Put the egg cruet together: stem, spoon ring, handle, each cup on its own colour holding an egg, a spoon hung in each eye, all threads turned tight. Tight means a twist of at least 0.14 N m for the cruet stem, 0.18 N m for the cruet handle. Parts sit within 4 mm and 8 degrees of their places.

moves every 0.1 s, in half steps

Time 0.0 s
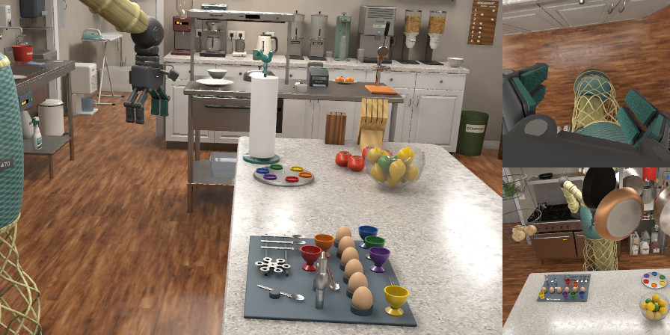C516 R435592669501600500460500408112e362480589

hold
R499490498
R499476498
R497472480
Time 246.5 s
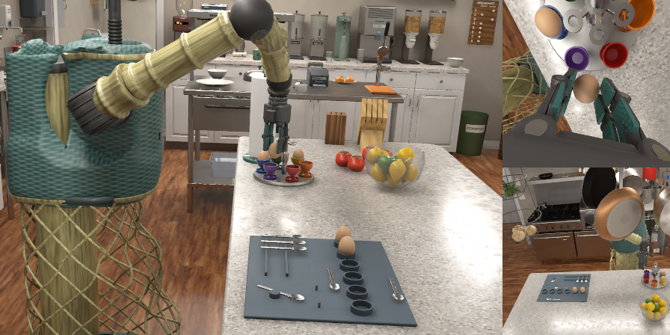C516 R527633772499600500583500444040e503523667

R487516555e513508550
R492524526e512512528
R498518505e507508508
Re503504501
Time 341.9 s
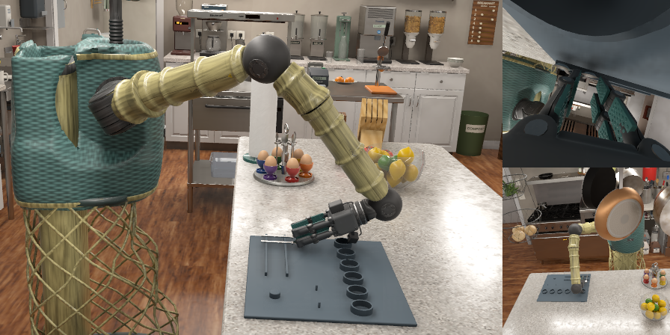C516 R540657632409540502497500400028e512545630

hold
R500500500500500500484
hold
hold
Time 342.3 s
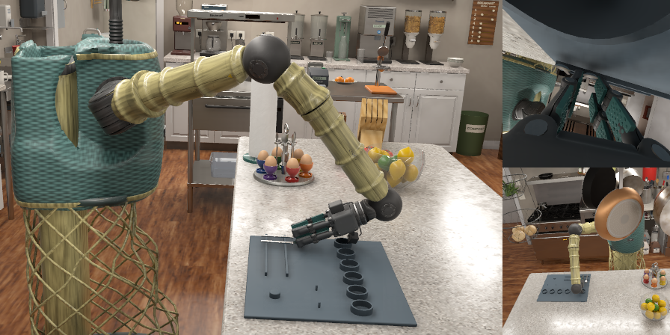C516 R540657632409540502497500400022e512545630

R499498503
hold
hold
hold
R501482502500498500500e492490494
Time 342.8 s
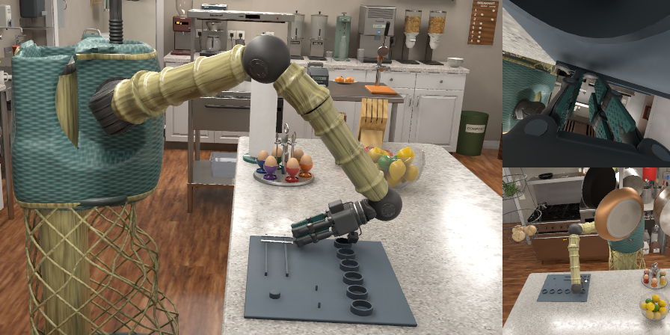C516 R540656632409540502498500400021e512545630

R501466508499494498500
R500460525500482494500
R503462546501468489500
R508466565503454484500
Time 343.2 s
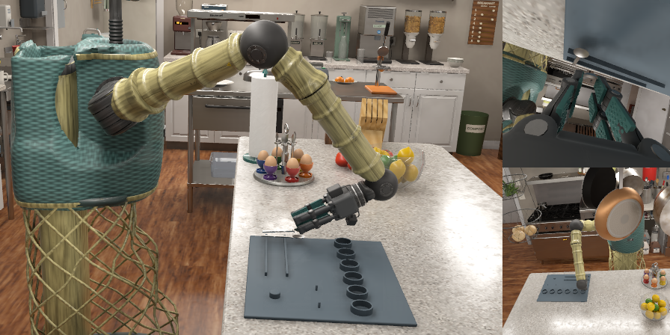C516 R541649639412546487515500401021e510536634

R509468575506444481500e492434556
R510468579508440480500e487432555
R508470580508440480500e483436550
R511470581512440481500
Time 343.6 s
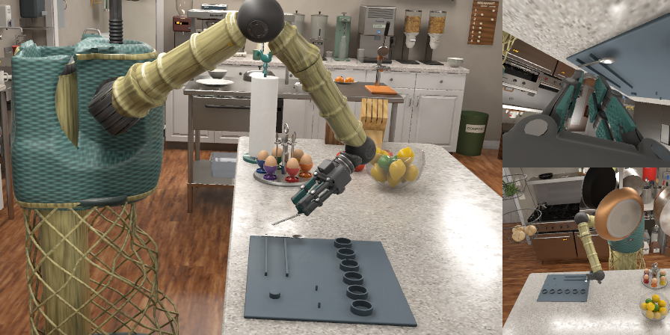C516 R543642656434559454557500418021e508522646

R511470581514440485500
R511468583516440486500e471444533
R509470582516442486500e469452521
R508470580520442489500e468456513
